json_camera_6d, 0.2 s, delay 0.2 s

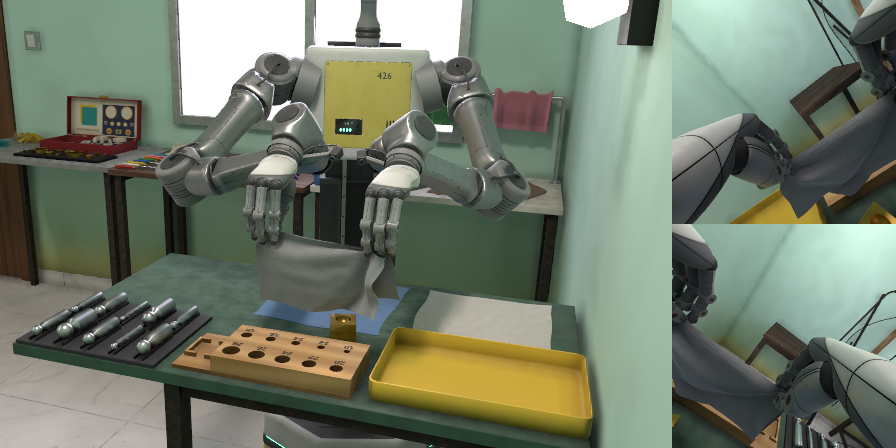R -111 20 1104, -12 99 -2, -27 -5 -96, 0, tips 17 41 134, 25 54 136, 7 57 136, -11 52 131. L 65 39 1053, -11 99 -4, 28 7 96, 0, tips 20 -57 130, 25 -70 135, 5 -60 133, -11 -63 132. Base. Camera 1303, 2 -96 -28
{"right": {"position": [-0.111, 0.020, 1.104], "rotation": [0.956, 0.106, -0.272, -0.268, -0.051, -0.962], "gripper": 0.000, "thumb": [0.017, 0.041, 0.134], "index": [0.025, 0.054, 0.136], "middle": [0.007, 0.057, 0.136], "ring": [-0.011, 0.052, 0.131]}, "left": {"position": [0.065, 0.039, 1.053], "rotation": [-0.955, -0.097, 0.281, 0.276, 0.065, 0.959], "gripper": 0.000, "thumb": [0.020, -0.057, 0.130], "index": [0.025, -0.070, 0.135], "middle": [0.005, -0.060, 0.133], "ring": [-0.011, -0.063, 0.132]}, "base": [0.000, 0.000, 0.000]}

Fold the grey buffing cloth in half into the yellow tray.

{"right": {"position": [-0.055, 0.036, 1.055], "rotation": [0.955, 0.106, -0.276, -0.261, -0.131, -0.956], "gripper": 0.000, "thumb": [0.018, 0.054, 0.130], "index": [0.023, 0.048, 0.133], "middle": [0.006, 0.052, 0.133], "ring": [-0.011, 0.052, 0.131]}, "left": {"position": [0.121, 0.056, 1.004], "rotation": [-0.957, -0.100, 0.274, 0.259, 0.140, 0.956], "gripper": 0.000, "thumb": [0.023, -0.083, 0.113], "index": [0.022, -0.047, 0.126], "middle": [0.005, -0.053, 0.130], "ring": [-0.011, -0.062, 0.132]}, "base": [0.000, 0.000, 0.000]}
